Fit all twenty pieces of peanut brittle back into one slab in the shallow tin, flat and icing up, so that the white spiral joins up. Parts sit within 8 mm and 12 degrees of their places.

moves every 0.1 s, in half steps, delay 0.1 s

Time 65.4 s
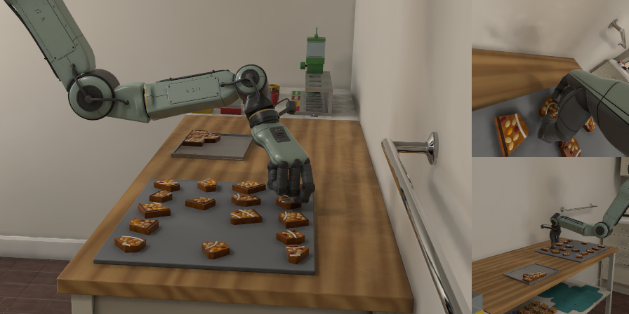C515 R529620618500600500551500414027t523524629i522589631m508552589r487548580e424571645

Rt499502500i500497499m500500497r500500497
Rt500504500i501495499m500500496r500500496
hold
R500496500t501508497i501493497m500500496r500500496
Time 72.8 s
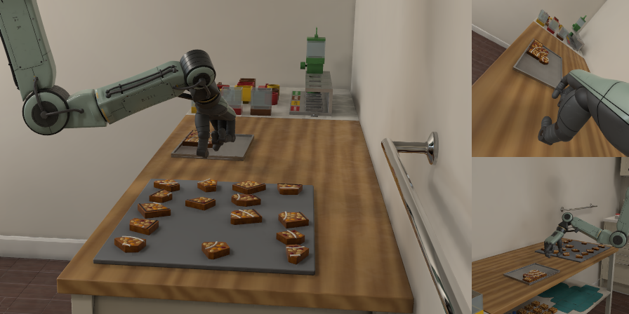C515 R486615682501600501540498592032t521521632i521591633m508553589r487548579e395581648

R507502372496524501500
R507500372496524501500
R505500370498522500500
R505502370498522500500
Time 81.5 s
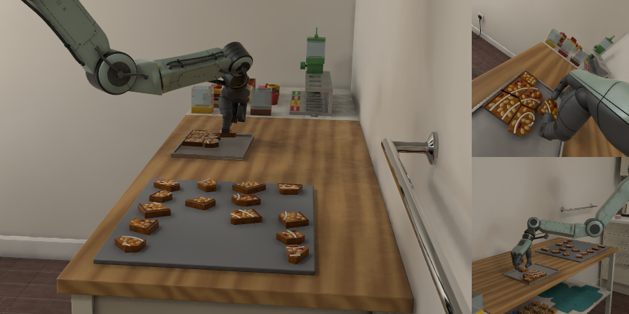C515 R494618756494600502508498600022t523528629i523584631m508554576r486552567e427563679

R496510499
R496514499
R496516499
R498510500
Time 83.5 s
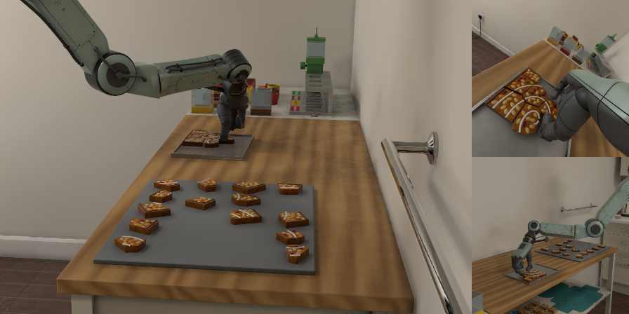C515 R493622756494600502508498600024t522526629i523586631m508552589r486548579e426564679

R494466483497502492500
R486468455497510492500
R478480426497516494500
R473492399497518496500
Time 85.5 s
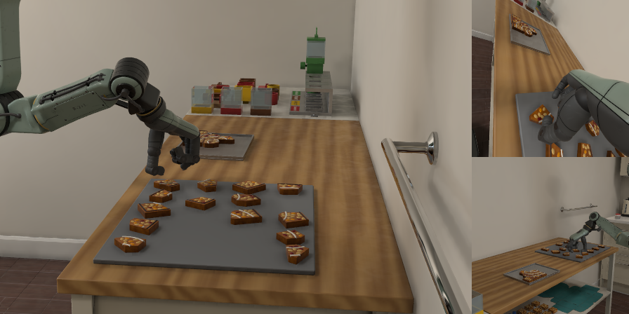C515 R464615640501600501576499565030t521522629i522590631m508552589r486548579e370582650

R476504410496518501500
R483506432496514503500
R490508455498508502500
R495508476498504502500
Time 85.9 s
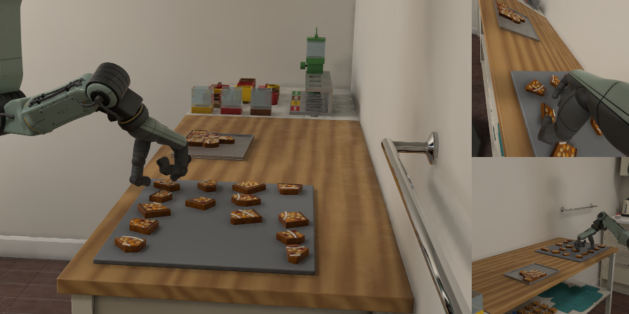C515 R461616625501600501582499557030t521522629i522590631m508552589r486548579e371582651

R499504490
hold
hold
hold
R498508500
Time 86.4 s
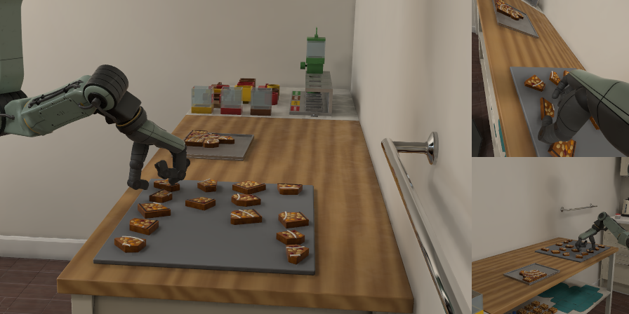C515 R460616623500600500583500556030t521522629i522590631m508552589r486548579e371582651

R498518500
R498520500
R500516500
R500510500
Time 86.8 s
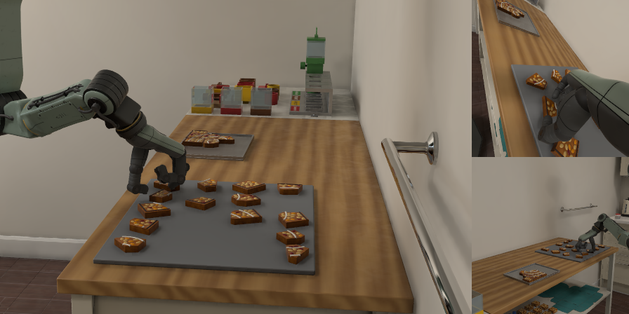C515 R460620623500600500583500556030t521522629i522590631m508552589r486548579e370582651

hold
hold
hold
Rt501503500i501497500
Rt501505500i501496500
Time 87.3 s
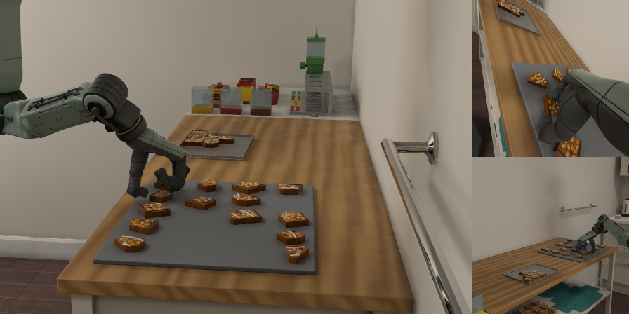C515 R460621623500600500583500556030t521522629i522590631m508552589r486548579e370582651

hold
Rt500503500i500495500
Rt500500499i500498499
Rt500503498i500496498m500500498r500500498
Rt501506498i501495498m500500496r500500496
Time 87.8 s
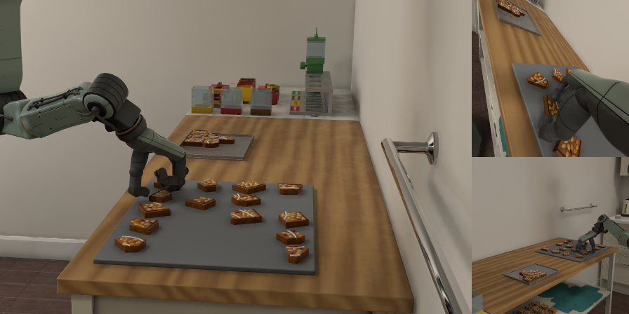C515 R460621623500600500583500556025t522525629i522586631m508552589r486548579e370582651

Ri501494498
R500494500i501493498m500500496r500500496
R500488500t500506498m500500496r500500497
R501478506m500500496r500500497
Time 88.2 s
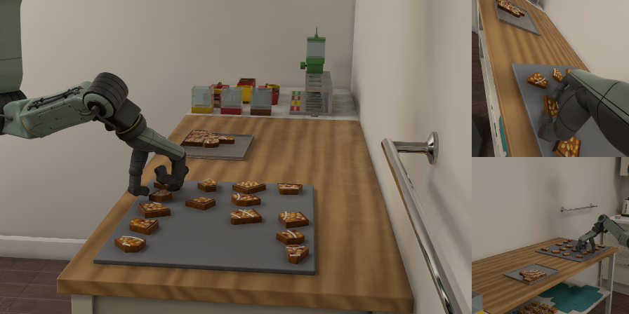C515 R460620623500600500583500556025t523525629i522586631m508552584r486548574e370582651

R505470520m500500496r500501497
R508472543
R514482573500502500500m500500496r500501497
R516492593
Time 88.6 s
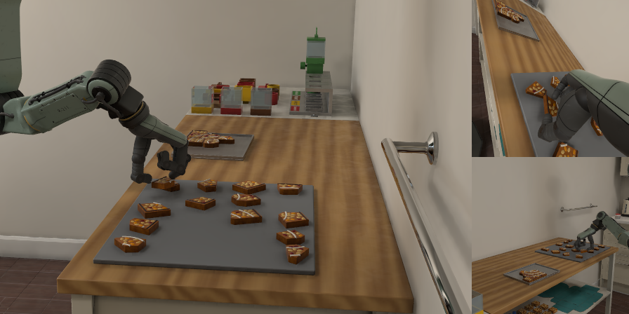C515 R461614630500600500583500556025t523526629i522586631m508553580r486549571e370582651

R517496597502502500500m500501497r500501497
R517498597502504498500
R518500594502506498500
R516500595502506498500t499506498r500502499
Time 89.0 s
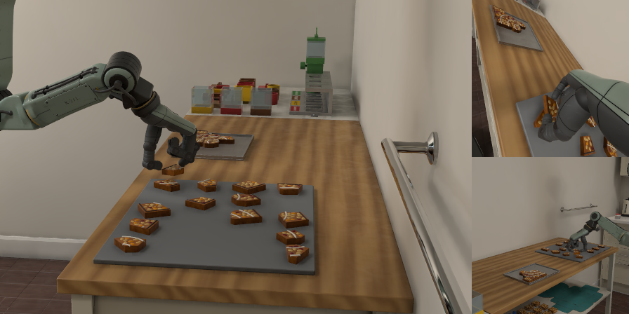C515 R465614651500600499584501554025t523526629i522586631m508553576r486550568e363582651

R518500592502506498500
R518500590502508500500
R518500588502510500500
R518500590502512498500
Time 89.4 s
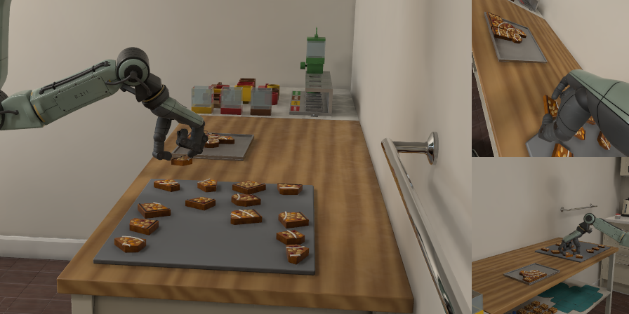C515 R469614674499600499588501548025t522526629i522586631m508554576r486552567e363582646

R516500593502514498500
R516500593502516500500
R518500594502520500500
R521498598502522498500
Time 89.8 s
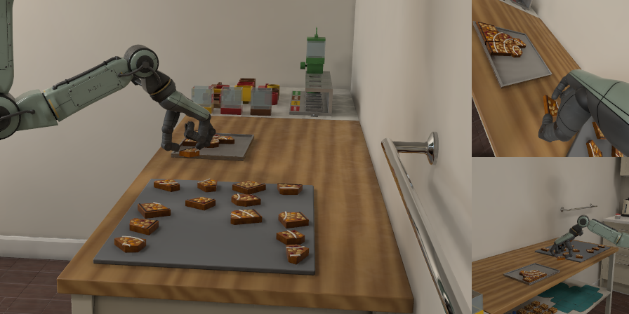C515 R472614695499600499593501536025t522526629i522586631m508554576r486552567e371582646

R520500602502524498500
R518500609502530500500
R521498616502536500500
R524498622500540500500
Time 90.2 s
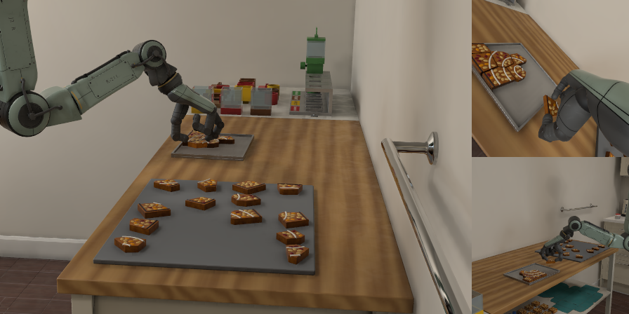C515 R476614715500600500598500517025t522526629i522586631m508554576r486552567e381582652

R522500622500544500500
R519498613502544500500
R518498605502542500500
R516498591502538500500
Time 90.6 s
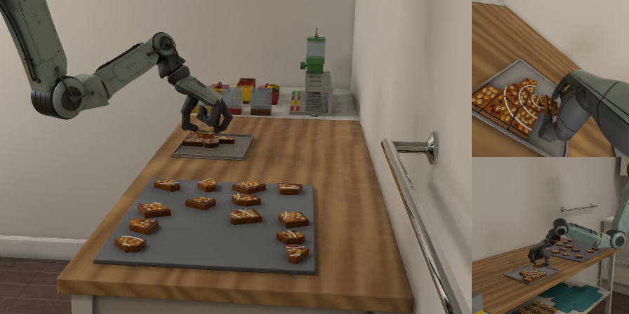C515 R481614744500600499598500480025t522526629i522586631m508554576r486552567e399575679

R514498577502532500500
R513500571502530500500
R513500567500530500500
R512500559500526500500
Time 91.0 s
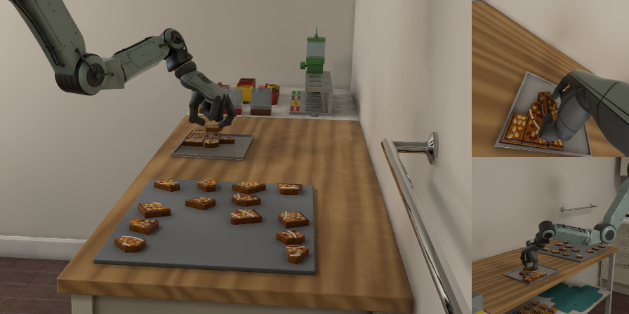C515 R484614761500600500590500457025t522526629i522586631m508554576r486552567e408563698

R511502551500522500500
R508504547500522500500
R507506537502518500500
R504512528502512500500
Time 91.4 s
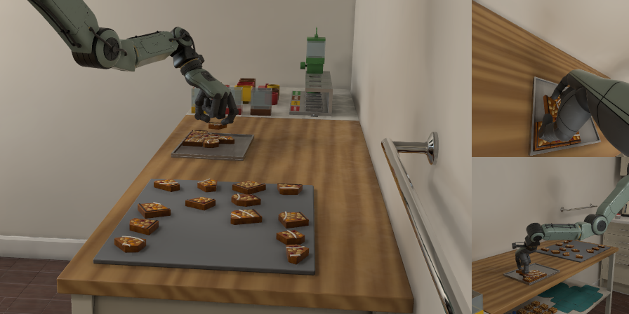C515 R485615770500600500583500444025t522526629i522586631m508554576r486552567e413553709

R502512514500506500500
R501504504500502500500
hold
hold
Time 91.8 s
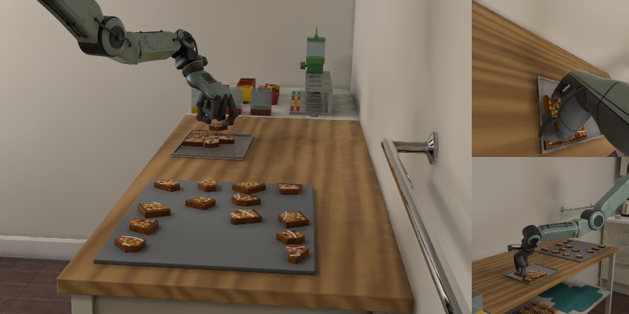C515 R486617773500600500580500440025t522526629i522586631m508554576r486552567e415546715

hold
hold
R500504500
R500508500
R500510502
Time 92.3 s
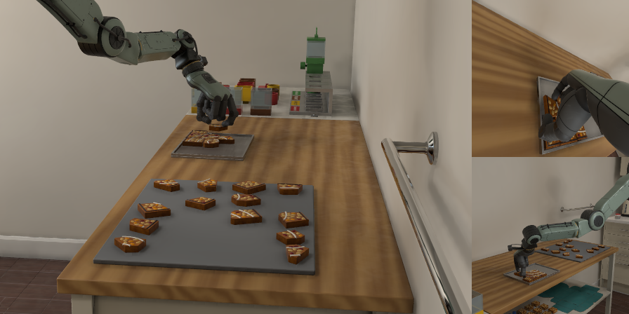C515 R486617773500600500580500440025t522526629i522586631m508554576r486552567e415547715

R500510500
R499508496
R501506494
R497508496
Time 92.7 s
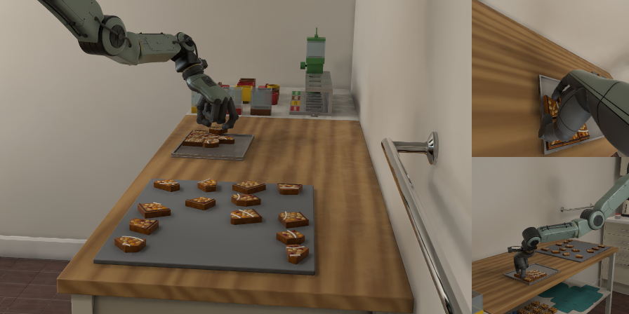C515 R486619773500600500580500440025t522526629i522586631m508554576r486552567e415546715

R494510501
R494508503
hold
hold
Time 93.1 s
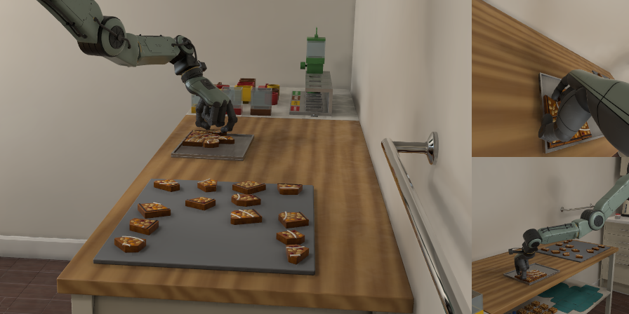C515 R485621773500600500580500440025t522526629i522586631m508554576r486552567e415546715

hold
Rt500503499i501496499
Rt501500500i500499500
Rt500499500i500501500
hold
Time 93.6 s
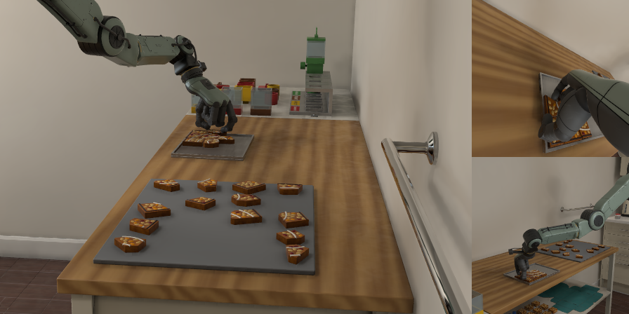C515 R485621773500600500580500440025t523526629i522586631m508554576r486552567e415546715

Rt499498500i499502500
Ri500502500m500499506r500498505
Rm500498509r500496508
Rm500498509r500497509
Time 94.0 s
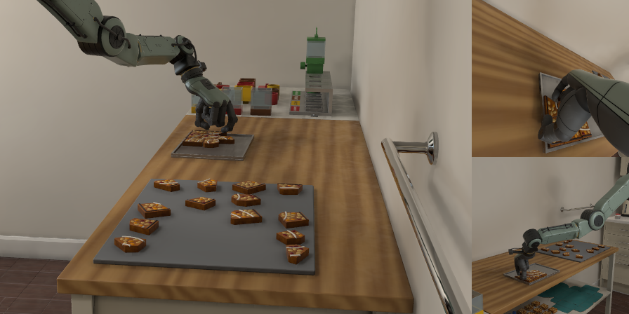C515 R485621773500600500580500440028t522524629i522589631m508553579r486551570e415546715

Rm500500507r500499507
Rm500501505r500500505
hold
R501490496t500498501i499502501
